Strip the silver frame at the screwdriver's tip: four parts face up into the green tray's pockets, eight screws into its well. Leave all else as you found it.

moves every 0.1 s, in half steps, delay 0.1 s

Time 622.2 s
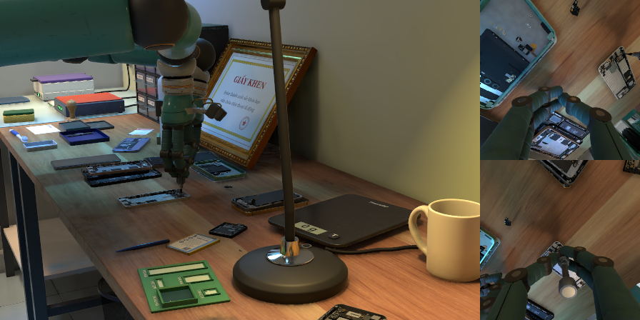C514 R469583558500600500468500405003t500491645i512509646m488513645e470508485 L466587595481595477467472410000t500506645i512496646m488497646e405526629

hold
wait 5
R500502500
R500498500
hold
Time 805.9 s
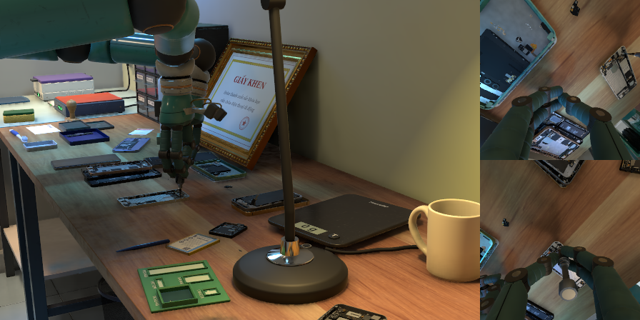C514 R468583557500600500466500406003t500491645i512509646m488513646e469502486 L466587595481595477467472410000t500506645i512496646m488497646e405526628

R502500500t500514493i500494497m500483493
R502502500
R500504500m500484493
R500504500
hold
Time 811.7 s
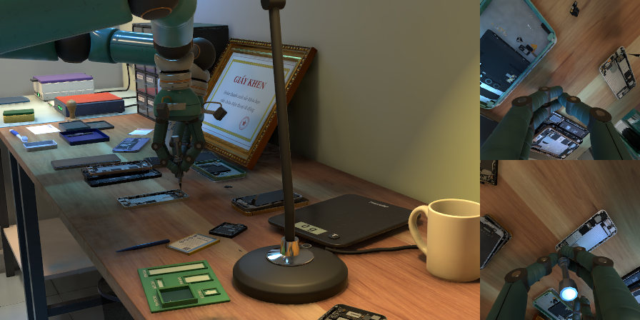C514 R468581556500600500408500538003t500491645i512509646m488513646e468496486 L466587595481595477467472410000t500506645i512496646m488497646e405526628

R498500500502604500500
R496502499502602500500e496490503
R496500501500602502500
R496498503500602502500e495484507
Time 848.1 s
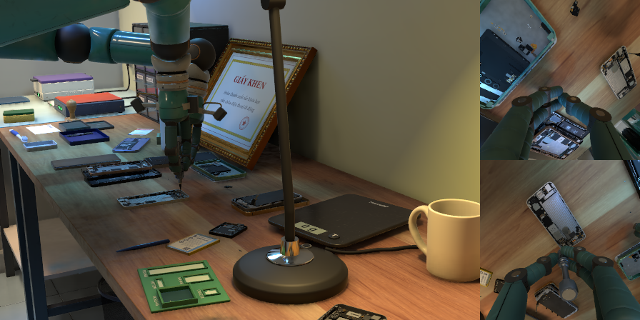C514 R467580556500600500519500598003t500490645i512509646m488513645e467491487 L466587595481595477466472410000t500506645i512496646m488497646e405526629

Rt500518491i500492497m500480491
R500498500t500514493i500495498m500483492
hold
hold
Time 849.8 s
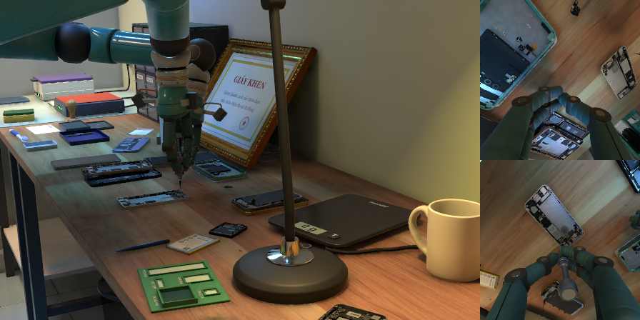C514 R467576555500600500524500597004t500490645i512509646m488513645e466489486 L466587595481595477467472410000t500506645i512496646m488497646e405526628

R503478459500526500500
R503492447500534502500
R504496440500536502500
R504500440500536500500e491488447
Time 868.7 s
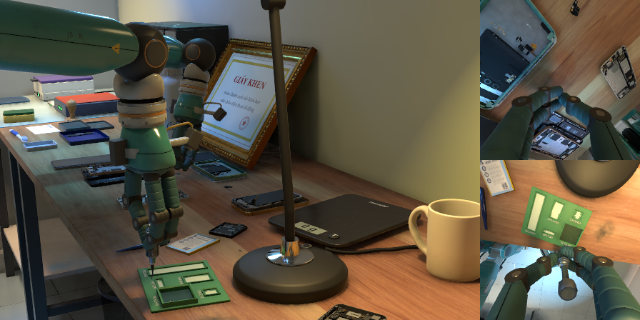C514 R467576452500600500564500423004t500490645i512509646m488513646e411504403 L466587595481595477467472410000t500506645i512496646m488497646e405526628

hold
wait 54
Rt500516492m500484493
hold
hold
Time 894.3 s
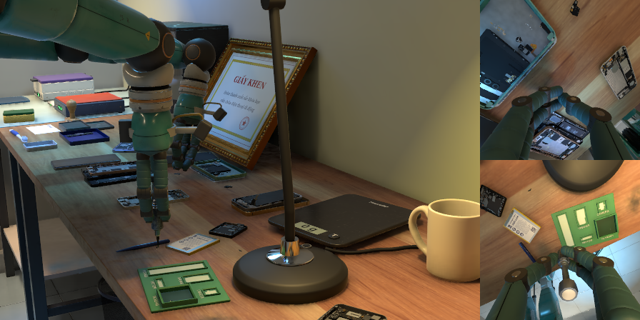C514 R467575479500600500504500400004t500490645i512509646m488513646e435494417 L466587595481595477466472410000t500506645i512496646m488497646e405526628

R504496601500480500500
R504500613500480500500e578460595
R504498613500480500500e572466604
R504498613502480500500t500516492i500494498m500483492e560470606
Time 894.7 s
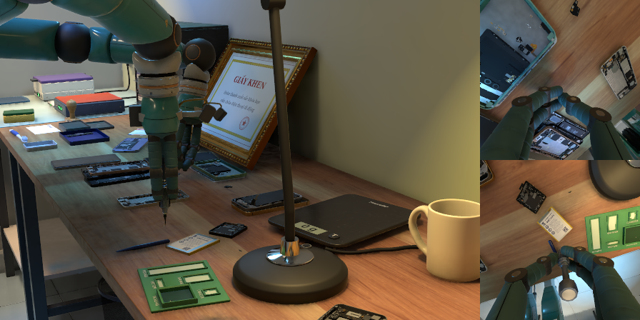C514 R468574501500600499517499401004t500490645i512509646m488513646e452487437 L466588595481595477467472410000t500506645i512496646m488497646e405526628

R504500613502480500500t500515492i500495498
R504498613502480500500
R504498611500478500500
R504500611500478500500m500483493
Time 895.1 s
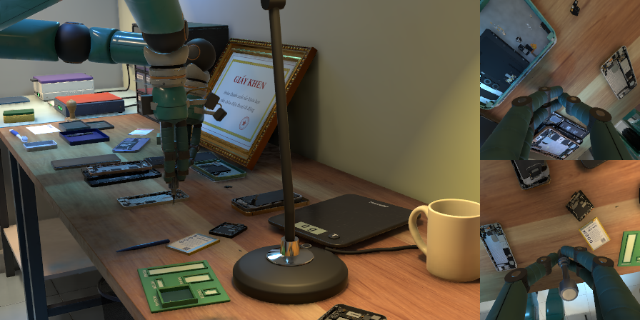C514 R469574525500600500532500405004t500490645i512510646m488513646e462484460 L466587595481595477466472410000t500506645i512496646m488497646e405526629

R504500611502480500500e519498606
R503498607502480500500
R502500601502482500500t500517491i500493497m500481491
R501514579500486500500t500515492i500495498m500483492
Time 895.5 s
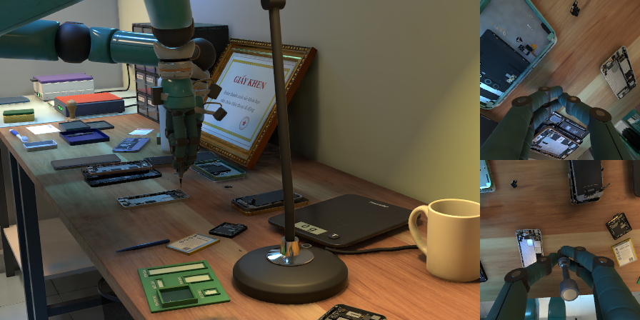C514 R469574545500600500544500410004t500490645i512510646m488513646e464484478 L466587595481595477466472410000t500506645i512496646m488497646e405526628

R501522557500490498500t500515493
R503532528502494498500
R501532508
R502522498
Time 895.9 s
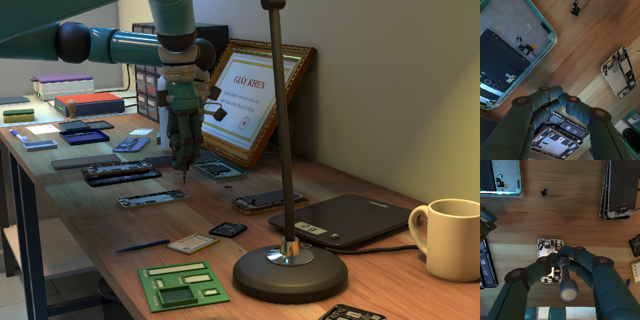C514 R470578558500600499552499414004t500490645i512510646m488513646e465489490 L466587595481595477467472410000t500506645i512496646m488497646e405526628

hold
R500500500
hold
hold
hold
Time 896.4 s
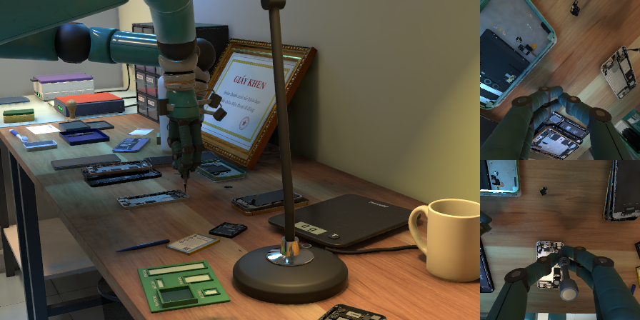C514 R470581558500600500552500414004t500490645i512510646m488513646e466490491 L466587595481595477467472410000t500506645i512496646m488497646e405526628

hold
Re509526490
Re515546483
R500502498498500502500e515552481 Le498500500
R500500500e511548482
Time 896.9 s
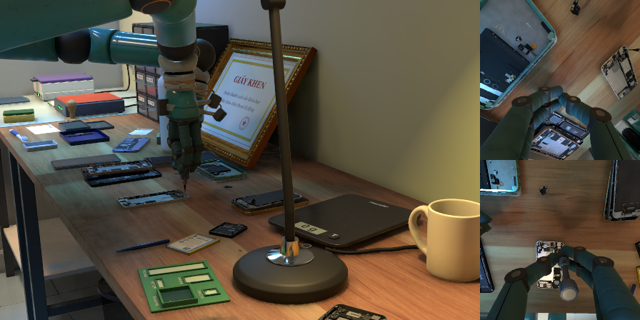C514 R470581558500600500552500414004t500490645i512510646m488513646e468497488 L466587595481595477466472410000t500506645i512496646m488497646e405526629

Re510552486
Re508552487
Re506552489
R498502498e505552491
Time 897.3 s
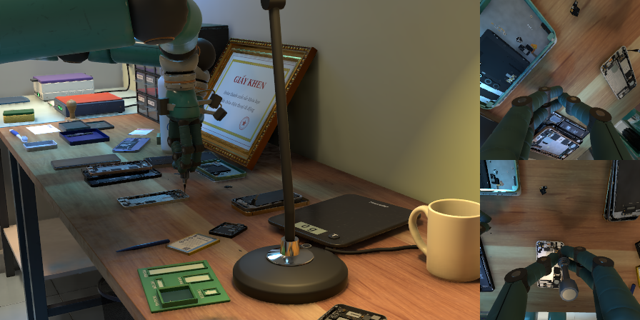C514 R470581558500600500552500414004t500490645i512510646m488513646e470509485 L466587595481595477467472410000t500506645i512496646m488497646e405526628

Re503536493
R500500500
hold
hold
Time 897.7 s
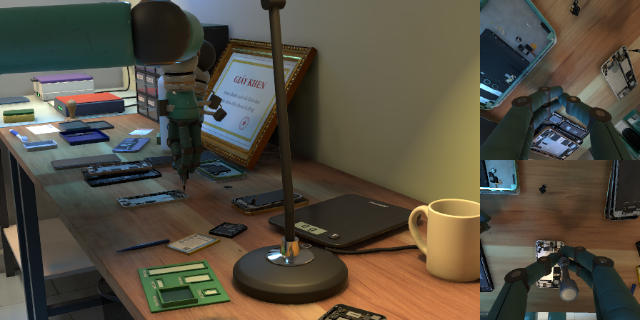C514 R470581558500600500552500414004t500490645i512510646m488513646e470513484 L466587595481595477466472410000t500506645i512496646m488497646e405526629

hold
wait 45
R500476498
R499454494500502500500
R501454469500508500500
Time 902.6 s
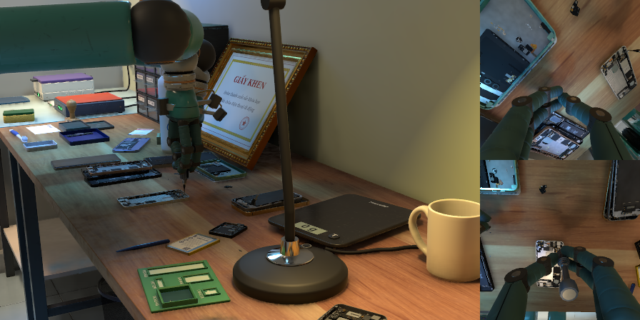C514 R470578558500600500551500414004t500490645i512510646m488513646e470511483 L466587595481595477467472410000t500506645i512496646m488497646e405526629

R504468439500516500500
R508482412500522500500
R508494401500526500500
R507500397500528500500e480486400
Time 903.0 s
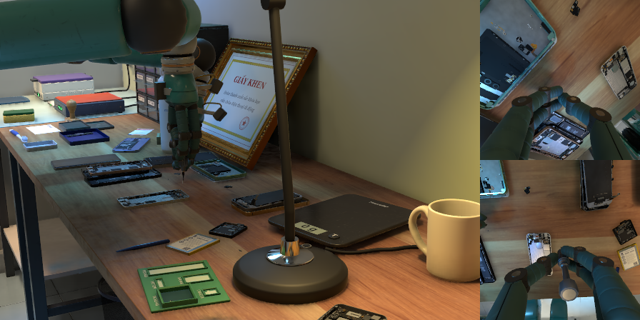C514 R471572544501600500540500408004t500490645i512510646m488513646e469508466 L466587595481595477467472410000t500506645i512496646m488497646e405526629

R507500395498528502500e472478401
R507500395498528502500
R507502395500528500500
R507502397500526500500
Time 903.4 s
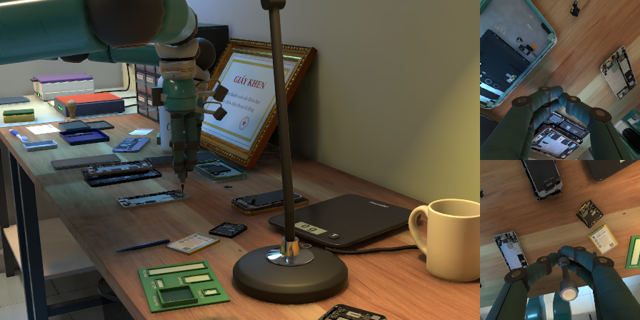C514 R472572521500600500520500402004t500490645i512510646m488513646e461504445 L466587595481595477467472410000t500506645i512496646m488497646e405526628

R507498397500526500500
R507498397500528500500
R507500395498528500500
R507500395498528500500
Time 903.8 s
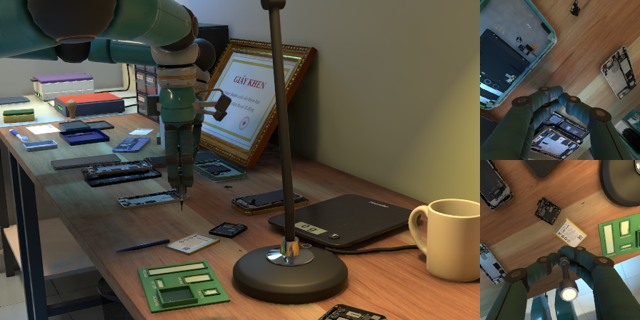C514 R474572499500600500500500400004t500490645i512510646m488513646e449499427 L466587595481595477467472410000t500506645i512496646m488497646e405526628

R507500395500526500500
R509500395500526500500
R509500395500528500500
R507500395500528500500e431480463
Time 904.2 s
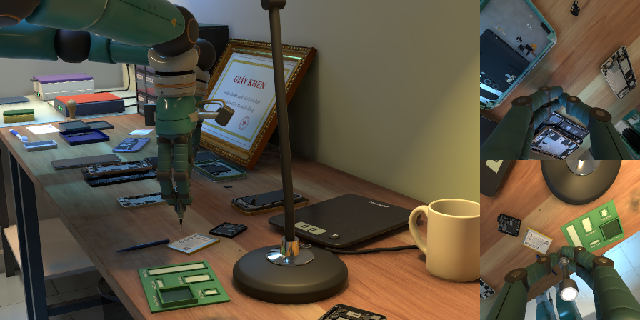C514 R476572477500600500480500402004t500490645i512510646m488513646e433493416 L466587595481595477467472410000t500506645i512496646m488497646e405526628

R506500400498526500500
R505500410500524500500
R506504424500520500500
R504520453498512500500
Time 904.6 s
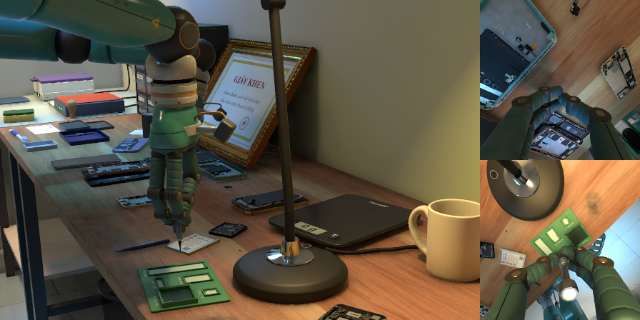C514 R477572456500600500462500408004t500490645i512510646m488513646e422490411 L466587595481595477466472410000t500506645i512496646m488497646e405526629

R503530479
R501522496
R500508500500500500500
hold
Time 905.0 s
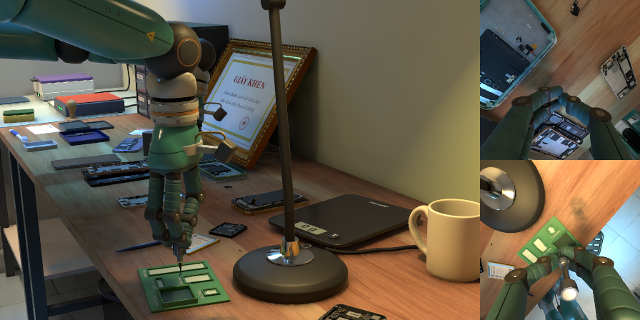C514 R477577452500600499459499409004t500490645i512510646m488513646e422490411 L466587595481595477467472410000t500506645i512496646m488497646e405526629

hold
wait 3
R498508500
R496516501
R496518501
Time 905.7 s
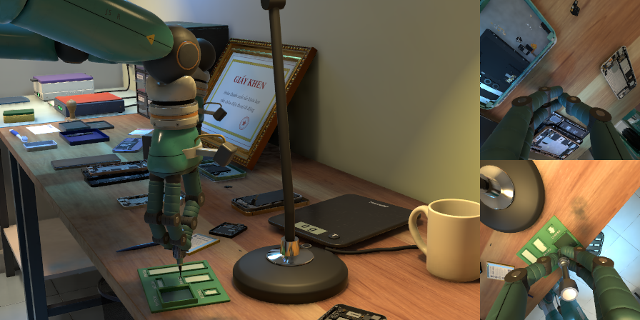C514 R477578452500600500459500409004t500490645i512510646m488513646e422490411 L466587595481595477467472410000t500506645i512496646m488497646e405526628

R498516500
R500512500
R500510500
R500508500
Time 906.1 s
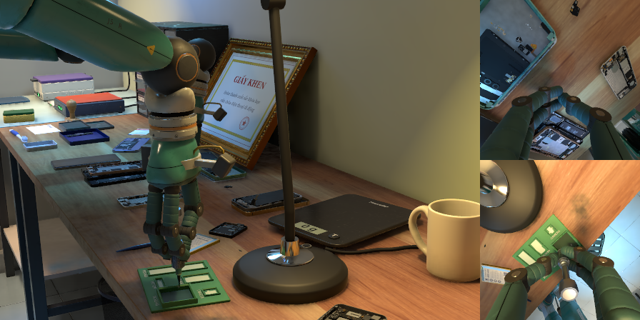C514 R477581452500600500458500409004t500490645i512510646m488513646e423490411 L466587595481595477466472410000t500506645i512496646m488497646e405526628

R500508500
hold
R500504500
hold
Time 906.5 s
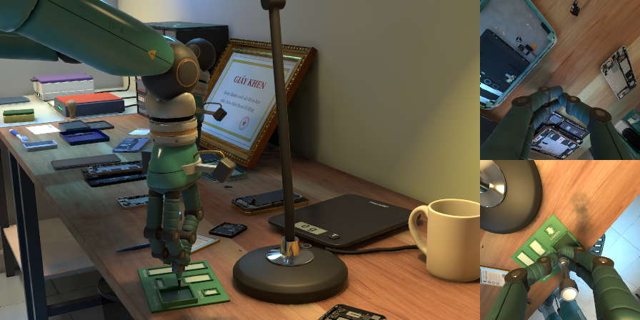C514 R477582452500600500458500409004t500490645i512510646m488513646e424491411 L466587595481595477466472410000t500506645i512496646m488497646e405526628

hold
hold
hold
hold
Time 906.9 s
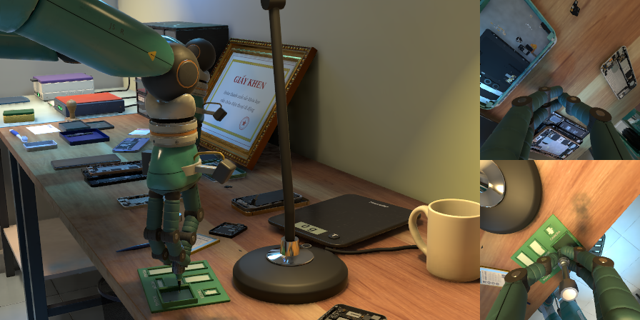C514 R477583452500600500458500409004t500490645i512510646m488513646e424491411 L466587595481595477467472410000t500506645i512496646m488497646e405526629

R500502500
hold
hold
hold
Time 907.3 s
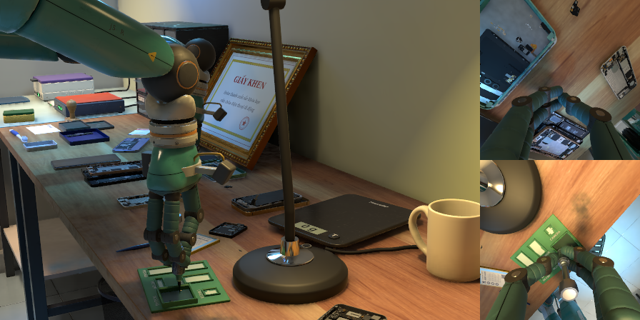C514 R477583452500600500458500409004t500490645i512510646m488513646e424491411 L466587595481595477467472410000t500506645i512496646m488497646e405526629

hold
hold
hold
R500502500
hold
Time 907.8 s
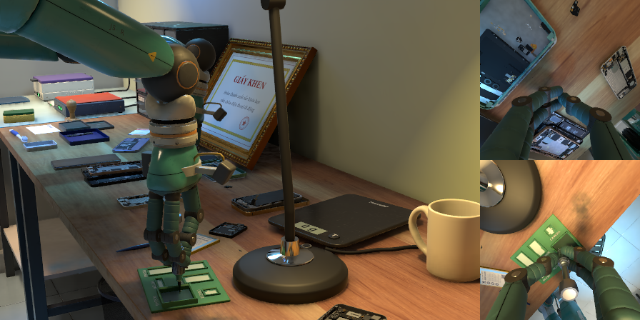C514 R477583452500600500458500409004t500490645i512510646m488513646e424491412 L466587595481595477467472410000t500506645i512496646m488497646e405526629

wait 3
R502500498
R504500497
hold
R502500500
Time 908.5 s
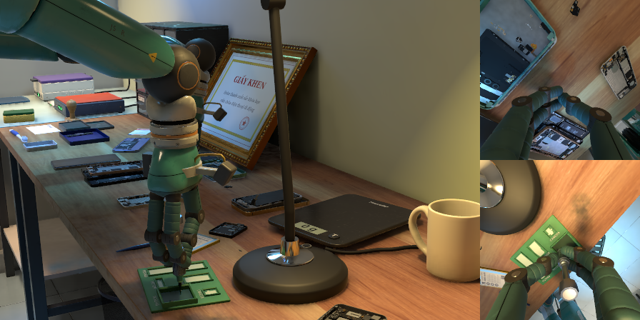C514 R477583452500600500458500409004t500490645i512510646m488513646e424491412 L466587595481595477467472410000t500506645i512496646m488497646e405526628

R504498499
hold
R502498500
R502496498
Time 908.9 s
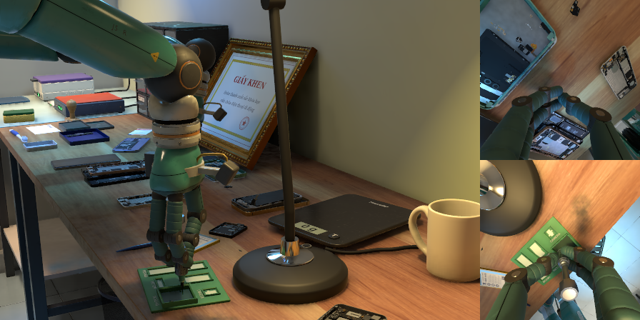C514 R478583452500600500459500409004t500490645i512510646m488513646e424491412 L466587595481595477467472410000t500506645i512496646m488497646e405526629

R502494500
R500490500
R494484503
R490480504
